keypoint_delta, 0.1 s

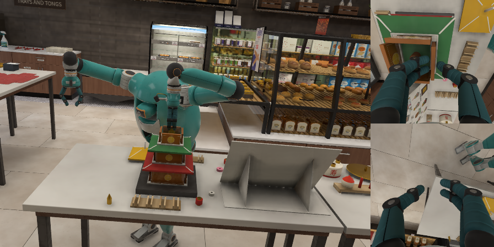R -568 465 1563, 0 100 0, 94 0 33, 31, tips 0 -24 145, 12 23 146, -12 24 146. L -21 435 1236, 2 100 -4, 1 4 100, 13, tips 0 17 145, 12 -14 146, -12 -13 147. Base. Camera 678, 3 32 95, 100 -8 0

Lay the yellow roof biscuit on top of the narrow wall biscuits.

R500500500496500499504500502t500499500i500500500m500500500 L487480508500500516499500486t500510500i500488500m500487500 B500500500
